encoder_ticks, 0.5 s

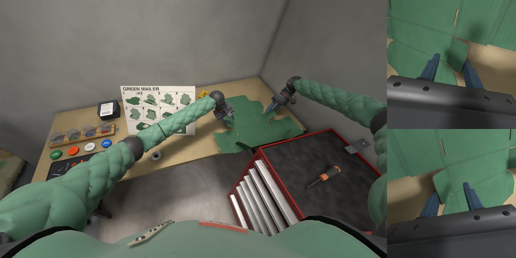R joints 64 52 -83 58 111 -80 -16, 831 -544 58, -21 43 -88, -20 86 47, 47. L joints 45 5 -62 78 57 -72 68, 764 -253 57, 0 -48 -88, -20 86 -47, 47. Torso joints 888. Base. Head -2 52. Camera 139 -9 789, 61 -2 -79, -4 -100 0
2772,2637,1100,2706,3309,1133,1867,47,2563,2109,1338,2930,2693,1232,2822,47,888,0,0,2048,2025,2639

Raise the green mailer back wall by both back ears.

2850,2467,945,2523,3183,856,1890,0,2653,1964,1381,2580,2947,960,2661,0,888,0,0,2048,2025,2639
